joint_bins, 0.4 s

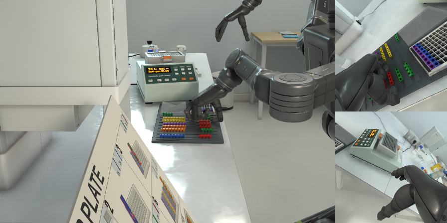R joints 42 131 -8 130 117 -56 31, 344 -343 1060, 0 0 -100, 100 0 0, 96, tips 15 -12 123, 21 106 124, 4 106 125, -13 107 122, -28 104 102. L joints 94 45 -84 125 51 -86 79, 479 130 857, 0 0 -100, -100 0 0, 27, tips 16 -17 106, 16 -76 107, 6 -44 74, -10 -40 66, -21 -39 60. Torso joints 185. Base. Camera 538 1297 1280, 5 -95 -31, -100 -4 -1

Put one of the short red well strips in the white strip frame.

128 128 128 128 128 128 128 255 128 128 128 128 128 128 128 128 128 128 128 128 128 128 128 128 128 128 128 128 128 128 51 129 124 128 129 134 128 128 128 128 128 128 128 128 128 128 128 128 128 128
